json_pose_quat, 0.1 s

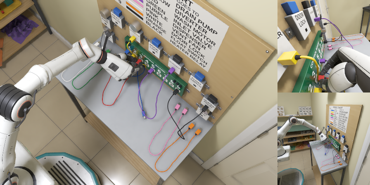R 836 27 123, 73 -1 -69, -15 -98 -15, 1, tips 16 52 176, 24 84 179, 10 64 89, -14 61 79, -31 60 72. Base. Camera 362 -459 1368, 27 27 -92, 69 -72 -1
{"arm": {"position": [0.836, 0.027, 0.123], "rotation": [0.038, -0.913, 0.097, -0.394], "gripper": 0.001, "thumb": [0.016, 0.052, 0.176], "index": [0.024, 0.084, 0.179], "middle": [0.010, 0.064, 0.089], "ring": [-0.014, 0.061, 0.079], "little": [-0.031, 0.060, 0.072]}, "base": [0.000, 0.000, 0.000]}

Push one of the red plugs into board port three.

{"arm": {"position": [0.845, 0.029, 0.121], "rotation": [0.038, -0.912, 0.103, -0.395], "gripper": 0.000, "thumb": [0.024, 0.075, 0.168], "index": [0.027, 0.057, 0.169], "middle": [0.009, 0.064, 0.089], "ring": [-0.014, 0.062, 0.079], "little": [-0.031, 0.059, 0.072]}}
